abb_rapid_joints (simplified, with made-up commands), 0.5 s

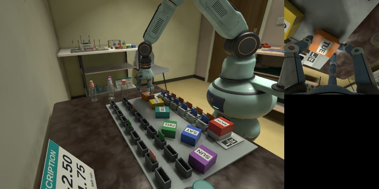R joints 14 32 109 3 31 55, 443 -115 43, 0 0 -100, 31 -95 0, 53, tips 0 -58 148, 16 16 148, -17 15 148. Torso joints 287. Base. Camera 607 656 376, -17 -90 -40, -98 19 -3
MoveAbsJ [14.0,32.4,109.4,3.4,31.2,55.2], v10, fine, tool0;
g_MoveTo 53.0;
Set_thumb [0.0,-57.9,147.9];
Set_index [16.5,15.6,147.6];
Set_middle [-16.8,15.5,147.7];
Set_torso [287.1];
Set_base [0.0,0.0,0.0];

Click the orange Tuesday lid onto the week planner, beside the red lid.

MoveAbsJ [13.0,24.4,110.5,2.6,38.0,55.7], v150, fine, tool0;
g_MoveTo 38.0;
Set_thumb [0.0,-25.3,144.0];
Set_index [11.7,-4.0,142.4];
Set_middle [-11.2,-4.1,142.4];
